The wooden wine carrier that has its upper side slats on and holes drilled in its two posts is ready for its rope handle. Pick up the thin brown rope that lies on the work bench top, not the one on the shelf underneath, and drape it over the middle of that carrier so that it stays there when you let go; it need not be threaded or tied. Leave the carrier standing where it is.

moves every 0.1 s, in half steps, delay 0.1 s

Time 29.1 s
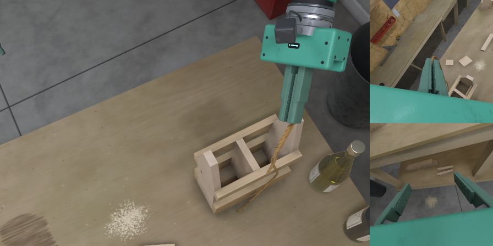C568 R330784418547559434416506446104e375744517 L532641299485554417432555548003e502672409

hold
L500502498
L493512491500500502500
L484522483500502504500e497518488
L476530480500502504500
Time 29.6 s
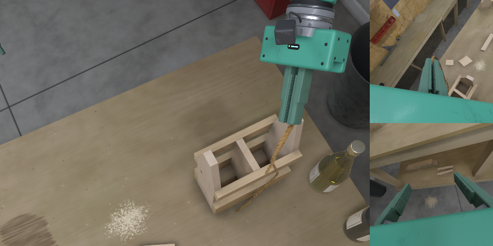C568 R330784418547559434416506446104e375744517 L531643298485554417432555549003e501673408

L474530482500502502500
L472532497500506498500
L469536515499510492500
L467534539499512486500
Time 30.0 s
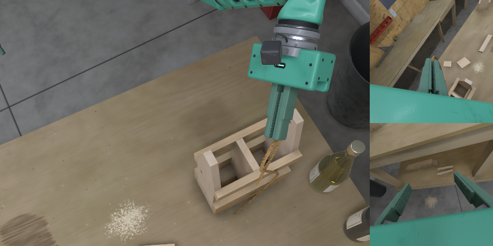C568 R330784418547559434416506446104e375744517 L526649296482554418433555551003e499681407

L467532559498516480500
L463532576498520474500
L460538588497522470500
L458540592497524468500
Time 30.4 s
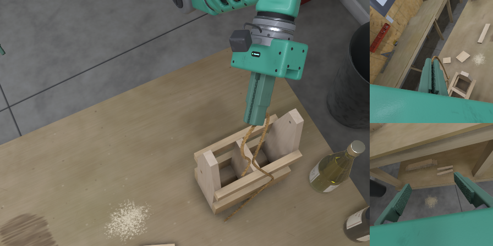C568 R330784418547559434416506446104e375744517 L518656309481555418449565556003e496695413

L458540590497524470500
L460536588497524470500
Re500498500 L462538586497524470500e482556540
Re500496500 L462546588499524470500e480560542
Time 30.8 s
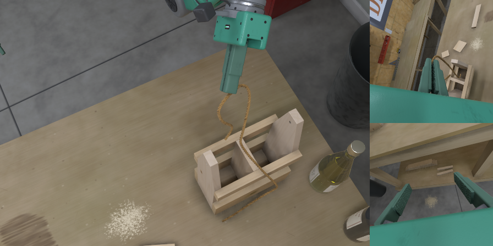C568 R330784418547559434416506446104e375744517 L511663324481556419470575559003e493705420

L462558586499522472500
L465568582500518478500
L469580573501512488500
L475592561504502502500
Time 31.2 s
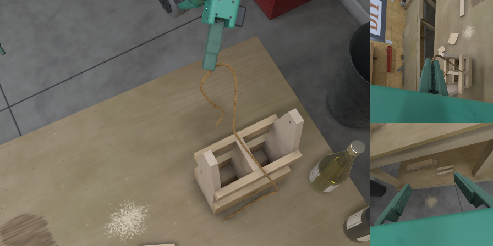C568 R330784418547559434416506446104e375744517 L502675343481558421494580560003e486723433

L480598548507492513500
L485596536510484523500
L490592527511480527500
L494586519511478529500
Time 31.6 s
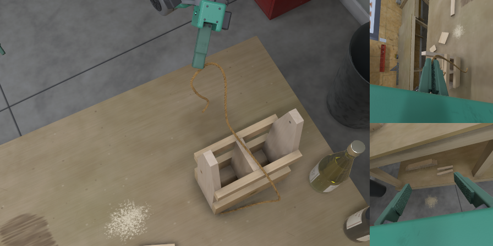C568 R330784418547559434416506446104e375744517 L498695353480560422482576563003e477736446

L497578514509478529500
L497574510509476529500
L499576508509476529500
L499576506509478529500
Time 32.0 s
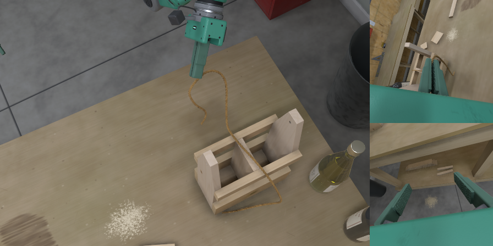C568 R330784418547559434416506446104e375744517 L497709355480560423460567562003e471741454

L502576504509478529500
L504576500509476529500
L504578498509476529500
L502582498507476530500
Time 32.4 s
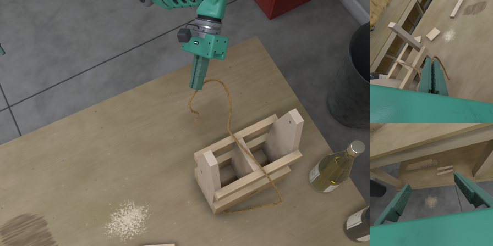C568 R330784418547559434416506446104e375744517 L498726356480560423435551556003e463747464

L504584496507476530500
L506588495507476530500
L505590493507478530500
L508598495509478529500
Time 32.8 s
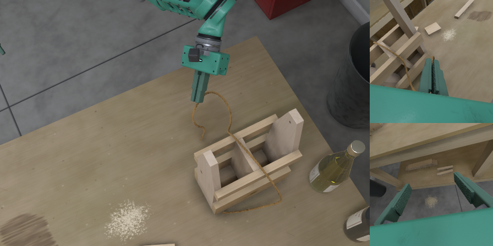C568 R330784418547559434416506446104e375744517 L499744355480560423417532546003e458749470

L506600495509476529500
L506594495506478526500
L504582496504482520500
L504564498503488514500
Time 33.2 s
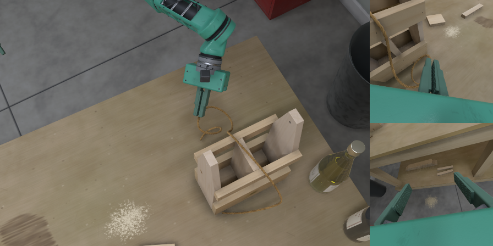C568 R330784418547559434416506446104e375744517 L500763354480560423407513534003e455751474

L504544500503492510500
L504524500
hold
L500500500
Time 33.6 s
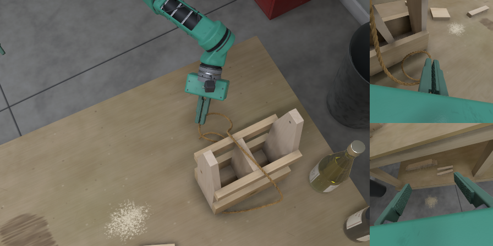C568 R330784418547559434416506446104e375744517 L500771354480560422405507529003e454751475

hold
hold
Le500516500
hold
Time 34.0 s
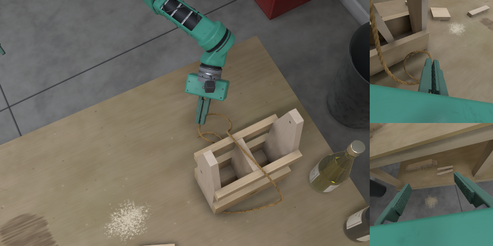C568 R330784418547559434416506446104e375744517 L500771354480560423405507529003e454752475

hold
hold
hold
hold
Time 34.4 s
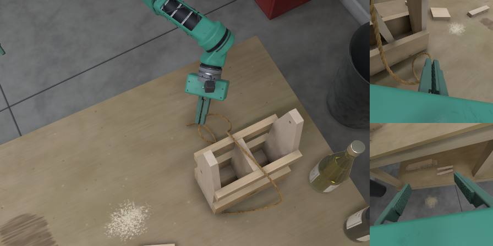C568 R330784418547559434416506446104e375744517 L500771354480560422405507529003e454752475

hold
hold
hold
hold
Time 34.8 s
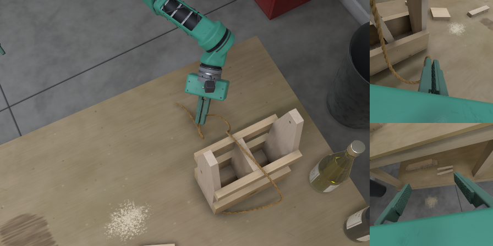C568 R330784418547559434416506446104e375744517 L500771354480560422405507529003e454752475

hold
hold
hold
L500500500500500500536
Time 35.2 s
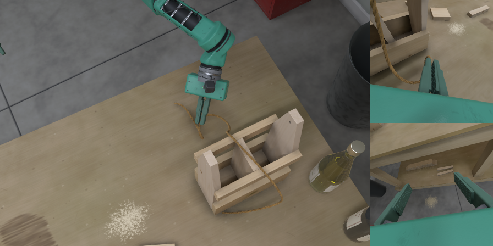C568 R330784418547559434416506446104e375744517 L500771354480560422405507529003e454752475

hold
hold
hold
hold
hold
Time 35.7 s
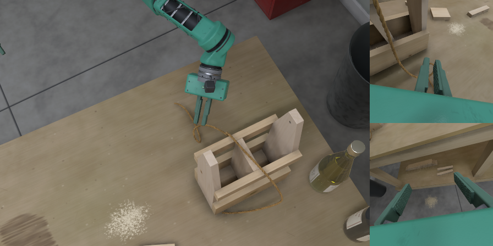C568 R330784418547559434416506446104e375744517 L500771354480560422405507529020e454752475

hold
hold
hold
hold
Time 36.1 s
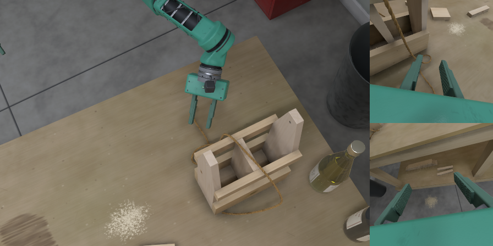C568 R330784418547559434416506446104e375744517 L500771354480560422405507529040e454752475

L501496508
L502488526500498498500
Re500498500 L507478550500496496540e472498525
L511466575502494496540
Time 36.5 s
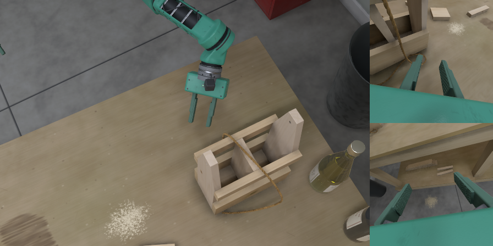C568 R330784418547559434416506446104e375744517 L501769357482560422404508528040e452752478

L514456589501492494540
L515448593501492494540
L514448591501492492540
L514446589501492492540
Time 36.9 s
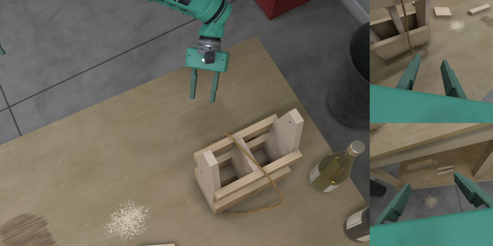C568 R330784418547559434416506445104e375744517 L503760375489561422403512523055e440748484

L514446585503490492540
L513452575503492492536
L512458561501494492500
L508468545501494494500
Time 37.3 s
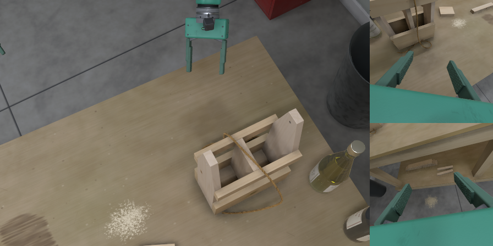C568 R330784418547559434416506446104e375744517 L506750391497563422403517517091e429742484

L505478530
L503490516
hold
L500500500
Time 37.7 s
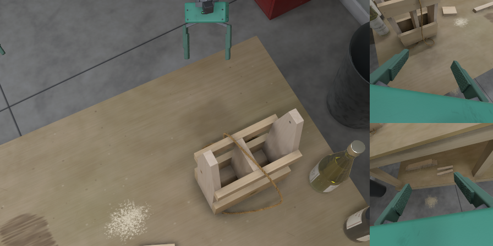C568 R330784418547559434416506446104e375744517 L507746397500563423403519515104e426741483

hold
hold
hold
hold
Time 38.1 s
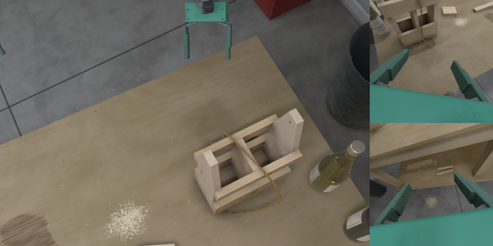C568 R330784418547559434416506446104e375744517 L507746396500563423403519515104e427741483

hold
hold
hold
hold
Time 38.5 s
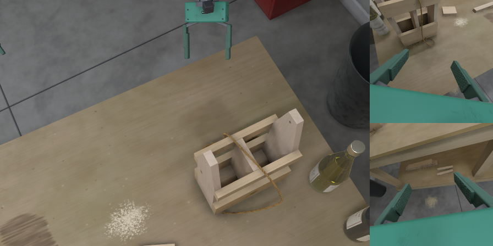C568 R330784418547559434416506446104e375744517 L507746396500563423403519515104e427741483

done
